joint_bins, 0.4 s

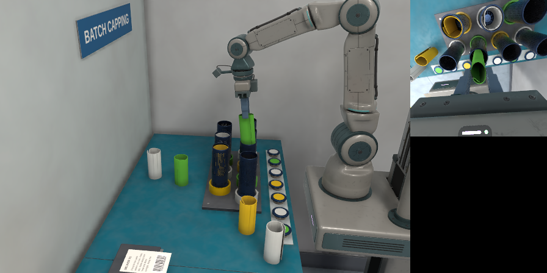R joints -6 2 -23 115 -1 71 -13, 395 -106 295, -12 1 -99, -6 -100 -1, 29. Torso joints 488. Base. Camera 369 1061 756, 13 -89 -43, -99 -14 0

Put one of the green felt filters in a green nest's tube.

131 122 126 166 132 75 122 60 128 128 128 128
